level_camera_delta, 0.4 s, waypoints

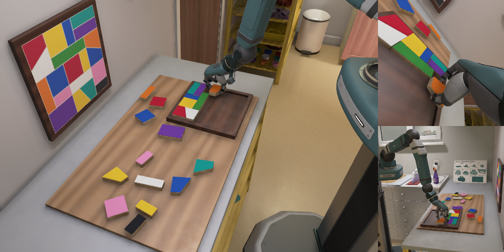R 104 694 1002, 11 98 17, -83 0 55, 21, tips 15 21 124, 15 70 125, 6 45 64. Base. Camera 746, 0 66 75, 100 0 0

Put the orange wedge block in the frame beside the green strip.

R500510501500500500485t500502500i500498500m500500501 B500500500
